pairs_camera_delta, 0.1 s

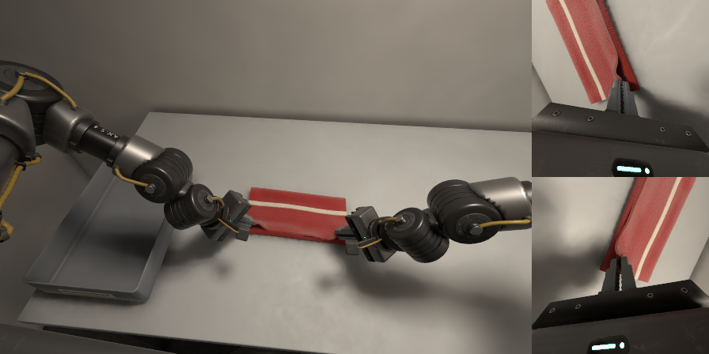R 192 141 638, -35 19 92, -47 -88 0, 6. L -47 115 659, 46 28 84, -64 76 10, 3. Base. Head 8 50. Camera 622, 0 -64 -77

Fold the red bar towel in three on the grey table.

R: position x=+0 y=+2 z=+0 rotation rx=+0.0 ry=-0.1 rz=-0.5 grip=+1 | L: position x=+0 y=+2 z=+0 rotation rx=+0.5 ry=+0.0 rz=+0.2 grip=-2 | base forward=+0 left=+0 turn_left=+0.0 | head pan=+0.1 tilt=+0.0
